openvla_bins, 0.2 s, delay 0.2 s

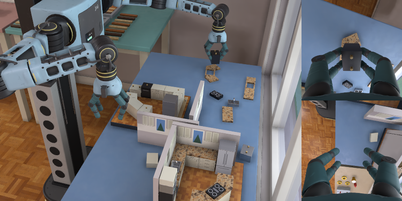R -130 36 1087, 0 81 59, 99 7 -10, 56, tips 19 -36 131, 19 36 131, -19 36 131, -19 -36 131. L 320 -224 1683, 1 81 59, 100 0 0, 34, tips 19 25 130, 19 -25 131, -19 -25 131, -19 25 131. Base. Camera 894, 0 -81 -59

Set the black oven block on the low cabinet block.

128 128 128 128 128 128 128 128 128 128 128 128 128 128 128 128 128 128 128 92 136 106 128 164 154 43 128 128 128 128 128 128 128 128 128 128 128 128 128 128 128
